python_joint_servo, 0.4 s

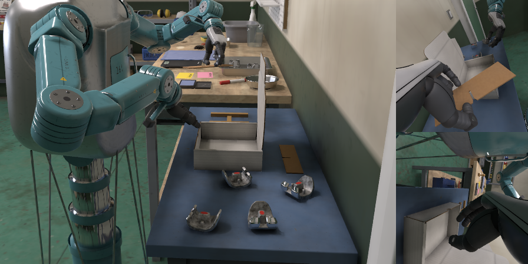R joints 39 66 -56 142 69 -38 -68, 337 -104 1017, 65 33 -69, -46 89 -1, 31, tips 15 24 124, 21 70 125, 4 69 125. L joints 33 61 -13 122 101 -79 -11, 371 229 1095, -16 -22 -96, -54 84 -11, 26, tips 17 -19 107, 17 -74 108, 6 -45 62. Torso joints 365. Base. Camera 446 -1226 1400, -8 94 -34, 100 8 -1
right.servo_j([0.684, 1.153, -0.980, 2.486, 1.206, -0.670, -1.189])
right.gripper.move(0.031)
right.move_thumb(0.015, 0.024, 0.124)
right.move_index(0.021, 0.070, 0.125)
right.move_middle(0.004, 0.069, 0.125)
left.servo_j([0.573, 1.072, -0.232, 2.125, 1.761, -1.376, -0.188])
left.gripper.move(0.026)
left.move_thumb(0.017, -0.019, 0.107)
left.move_index(0.017, -0.074, 0.108)
left.move_middle(0.006, -0.045, 0.062)
torso.move(0.365)
base.move(0.000, 0.000, 0.000)

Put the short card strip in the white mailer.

right.servo_j([1.064, 0.839, -1.064, 2.464, 1.350, -1.177, -1.398])
right.move_middle(0.004, 0.070, 0.125)
left.servo_j([1.026, 0.731, -0.756, 2.064, 1.433, -1.698, 0.578])
left.gripper.move(0.010)
left.move_thumb(0.017, -0.028, 0.105)
left.move_index(0.018, -0.066, 0.104)
left.move_middle(0.006, -0.046, 0.062)
